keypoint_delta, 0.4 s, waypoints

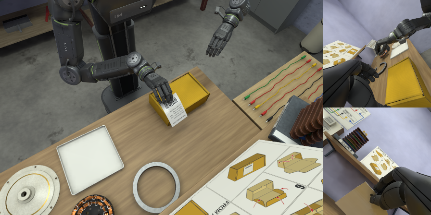R 63 579 350, 48 56 -68, 33 -83 -45, 0, tips 13 36 104, 18 45 105, 4 44 105, -11 41 101, -23 41 92. L 248 560 591, -20 93 -31, 50 37 78, 59, tips 12 -3 104, 18 -76 105, 3 -75 106, -10 -76 102, -23 -77 91. Base. Camera 778, 5 88 48, 100 -6 0

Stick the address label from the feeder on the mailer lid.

R501500501t500511496i499492497m500496498r500500500l500501500 L501500501497498497502502504t500499500i500501500m500500500l500501501 B451577500
